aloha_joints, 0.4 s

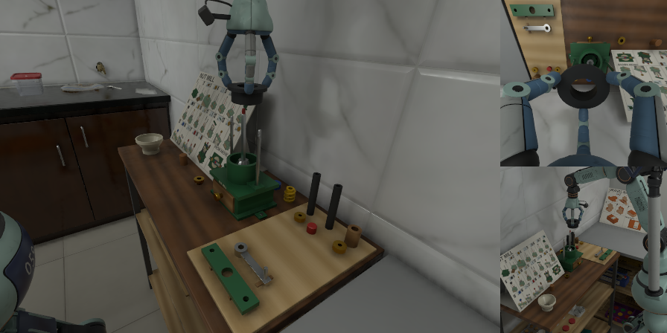R joints 3 17 87 0 67 -63, 501 -25 309, 0 -1 -100, 50 87 -1, 77, tips 0 -47 146, 40 23 146, -40 23 146. Torso joints 271. Base. Camera 196 -485 394, 51 73 -45, 83 -55 4
[0.049, 0.300, 1.522, 0.001, 1.176, -1.096, 0.54, 0.000, -0.047, 0.146, 0.040, 0.023, 0.146, -0.040, 0.023, 0.146, 0.271, 0.000, 0.000, 0.000]

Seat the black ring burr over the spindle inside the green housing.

[0.002, 0.362, 1.555, 0.000, 1.079, -1.051, 0.44, 0.000, -0.030, 0.144, 0.021, 0.011, 0.141, -0.020, 0.011, 0.141, 0.271, 0.000, 0.000, 0.000]
